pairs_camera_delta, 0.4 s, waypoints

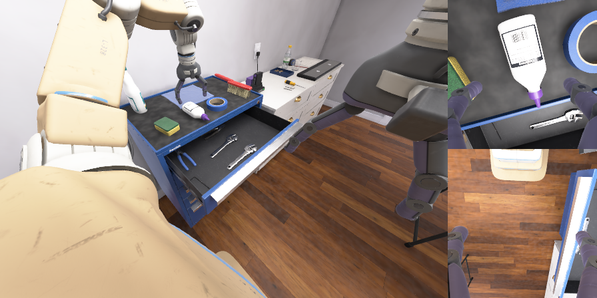R 162 31 209, 0 71 71, -70 -51 51, 126, tips 0 -74 146, 0 74 147. L -137 -227 652, -5 57 82, 86 -39 33, 99, tips 0 58 146, 0 -57 147. Camera 549, 0 -71 -71

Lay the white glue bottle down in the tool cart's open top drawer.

R: position x=+0 y=+1 z=-1 rotation rx=+0.1 ry=+0.0 rz=+0.0 | L: position x=-4 y=-8 z=+11 rotation rx=+1.0 ry=-1.5 rz=-1.5 grip=+1 thumb thumb_x=+0 thumb_y=+0 thumb_z=-1 index index_x=+0 index_y=+0 index_z=-1
